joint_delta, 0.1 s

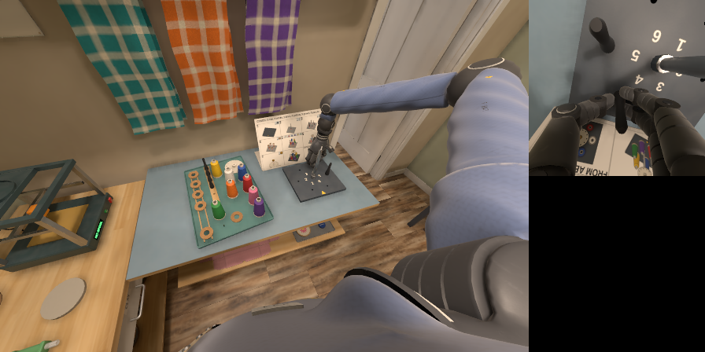R joints 101 57 -125 88 -64 7 17, 766 -554 51, -1 1 -100, -24 97 1, 6, tips 0 -14 176, 15 13 177, -15 15 177. Torso joints 777. Base. Camera 133 -34 762, 65 -21 -73, -31 -95 0

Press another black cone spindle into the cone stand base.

R501501500502500497502494t500511495i500491496m500490496 B500500500
